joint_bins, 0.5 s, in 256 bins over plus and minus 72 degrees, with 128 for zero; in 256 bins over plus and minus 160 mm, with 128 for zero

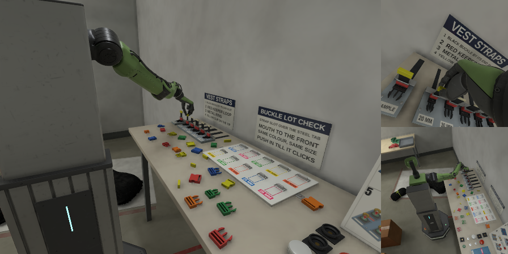R joints 35 46 45 -73 71, 474 -688 101, 3 -4 -100, -9 -99 4, 5, tips 15 37 125, 24 56 126, 6 58 126, -10 43 56. Torso joints 750. Base. Camera -705 -117 439, 85 -43 -32, -45 -89 1

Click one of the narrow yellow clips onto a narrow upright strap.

130 131 138 115 125 56 127 120 128 128 136 127 128 135 128 128 127 132 128 128 128 128
